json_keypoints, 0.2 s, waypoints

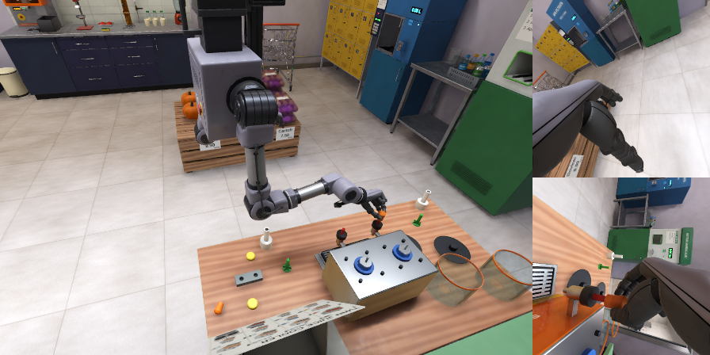R 526 -348 256, 49 -59 -64, 77 63 1, 21, tips 15 27 124, 22 62 125, 5 63 125, -12 42 56, -28 39 51. L 340 340 292, 0 0 -100, -87 -50 0, 96, tips 15 12 123, 26 -105 124, 5 -106 125, -16 -106 122, -40 -102 103. Base. Camera -174 -871 1038, 28 72 -64, 94 -34 3
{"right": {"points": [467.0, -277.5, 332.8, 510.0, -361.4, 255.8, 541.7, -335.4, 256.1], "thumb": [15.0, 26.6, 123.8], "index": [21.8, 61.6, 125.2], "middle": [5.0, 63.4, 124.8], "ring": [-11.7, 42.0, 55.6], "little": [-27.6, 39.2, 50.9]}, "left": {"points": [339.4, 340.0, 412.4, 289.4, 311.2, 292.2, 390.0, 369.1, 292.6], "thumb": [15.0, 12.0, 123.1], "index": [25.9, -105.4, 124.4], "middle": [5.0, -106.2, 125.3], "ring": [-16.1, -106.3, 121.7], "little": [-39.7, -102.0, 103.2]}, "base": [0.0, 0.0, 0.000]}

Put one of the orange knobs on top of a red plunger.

{"right": {"points": [467.8, -277.2, 327.2, 515.7, -356.6, 249.9, 536.1, -339.9, 249.8], "thumb": [16.1, 41.6, 119.4], "index": [20.9, 54.8, 122.2], "middle": [5.0, 55.6, 121.9], "ring": [-11.5, 41.7, 56.4], "little": [-27.2, 38.9, 51.7]}, "left": {"points": [338.9, 339.7, 412.5, 288.9, 311.0, 292.3, 389.5, 368.8, 292.7]}, "base": [-0.7, -0.6, 0.001]}
